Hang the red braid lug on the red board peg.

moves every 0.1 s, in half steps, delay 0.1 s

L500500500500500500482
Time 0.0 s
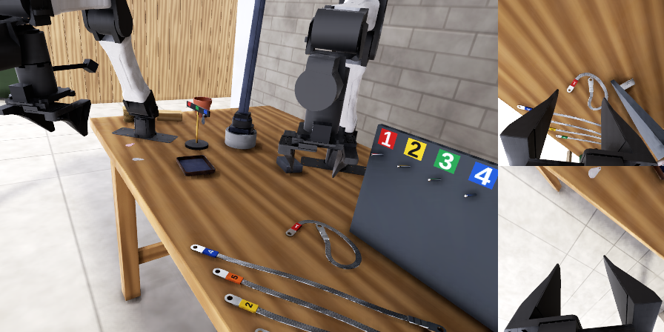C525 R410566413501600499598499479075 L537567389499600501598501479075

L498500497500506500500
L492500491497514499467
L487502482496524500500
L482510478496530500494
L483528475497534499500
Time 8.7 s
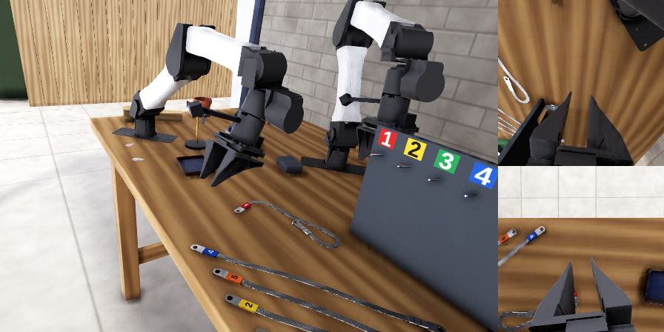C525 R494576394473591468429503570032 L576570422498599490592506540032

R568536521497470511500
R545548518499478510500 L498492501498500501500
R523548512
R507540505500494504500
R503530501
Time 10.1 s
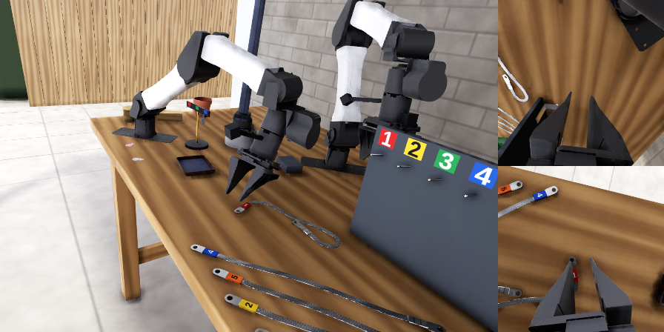C525 R506585399475589463417500556032 L576569422498599489591506540032

R531512510490500487500
R525510506
R515510505494500494500
R508506502
R505508501
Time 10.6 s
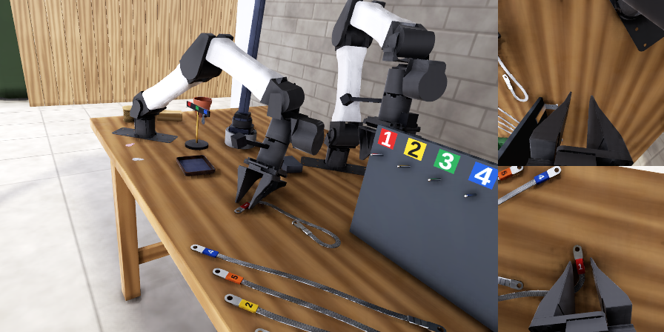C525 R512590401480589459418508556032 L576569422498599489591506540032

R505514501501500497500
R505518501
R507520505502500496500
R506522503502500496496
R505524501
R506526503503500498495
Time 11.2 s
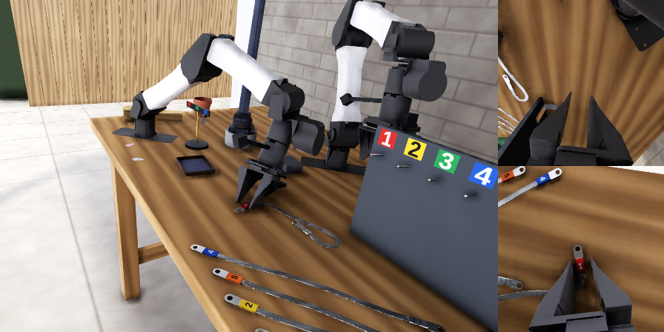C525 R512590401479588456418509556032 L576569422498599489591506540032

R503526505503500498495
R502526503
R502526503504500500495
hold
R504526507504500500495
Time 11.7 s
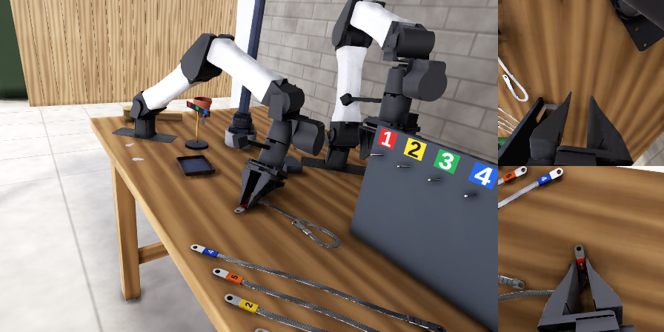C525 R513590400480587456418510556017 L576569422498599489591506540032

hold
R500526504504500500496
hold
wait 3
R510500501506500490500
R519476496507500477500
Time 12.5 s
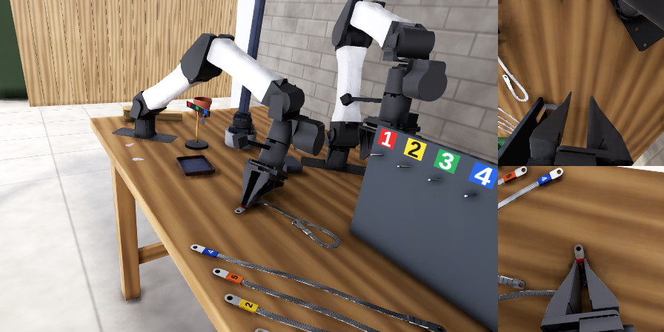C525 R513590400480587456418510556012 L576569422498599489591506540032

R531452494507500464500
R537432488504500456500
R534420483501498451500
R527422479499498450500
R521432481500496452500
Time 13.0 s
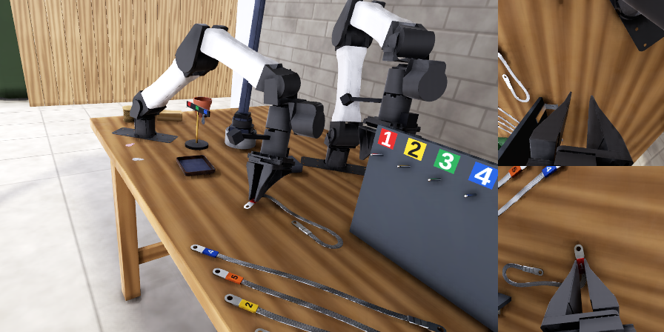C525 R517585399497592460421522558012 L576569422498599489591506540032

R520442483499494454500
R520450486500492456500
R521452488498492457500
R521450485496490458500
R520446483494488457500
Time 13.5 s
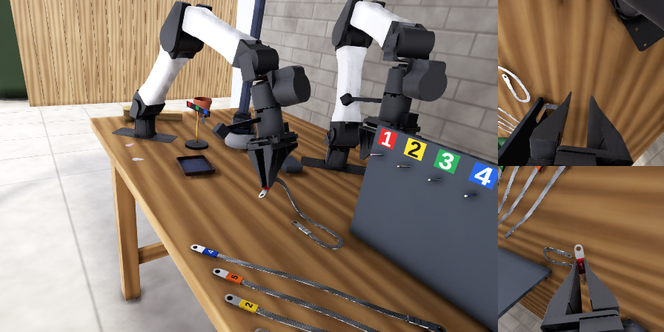C525 R523572395535585461434552555012 L576569422498599489591506540032

R520446483491488457500
R519446484490486459500
R520448486488484460500
R519450484487484459500
R520452486486482460500
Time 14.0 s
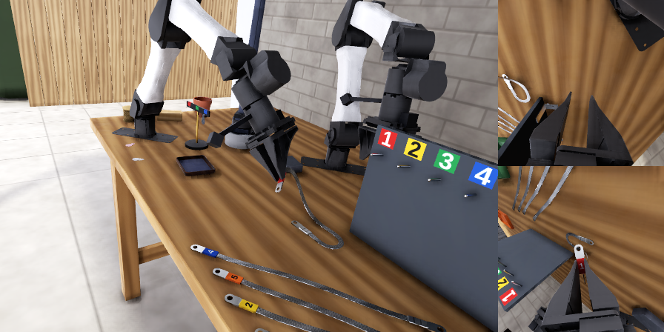C525 R527564391563567461450574546012 L576569422498599489591506540032

R520452486484482461500
R520452486482480462500
R516454488483480463500
R516454488482480464500
R515460489478480466500
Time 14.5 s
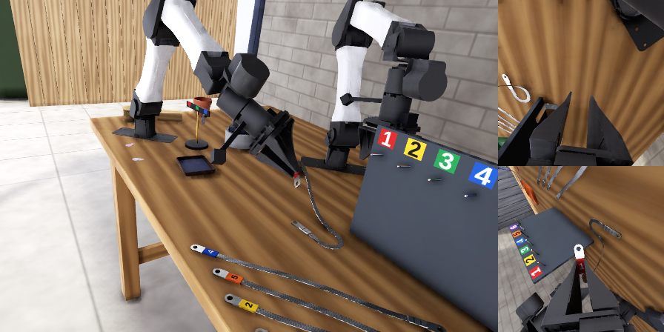C525 R532557387585541466469590530012 L576569422498599489591506540032

R516472488479478468500
R516488488481478472500
R516502488481476476500
R517504490481476479500
R518500487478476478500
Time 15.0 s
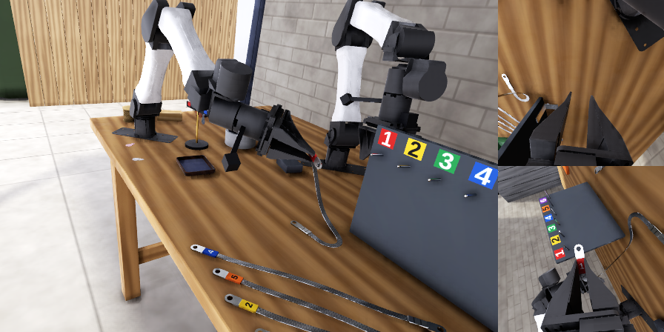C525 R536547384596513475489599509012 L576569422498599489591506540032

R519488484475478477500
R518482487472478477500
R517484490469478479500
R517490493468476481500
R517498493470476485500
